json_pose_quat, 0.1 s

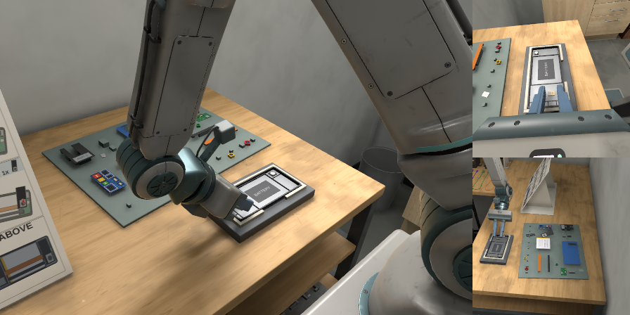R 388 7 43, 0 -75 -66, -100 0 0, 21. Camera 33 378 479, 59 -58 -56, -67 -74 7
{"arm": {"position": [0.388, 0.007, 0.043], "rotation": [0.293, 0.645, -0.642, 0.293], "gripper": 0.021}}

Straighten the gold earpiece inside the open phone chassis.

{"arm": {"position": [0.388, 0.006, 0.046], "rotation": [0.271, 0.652, -0.652, 0.275]}}
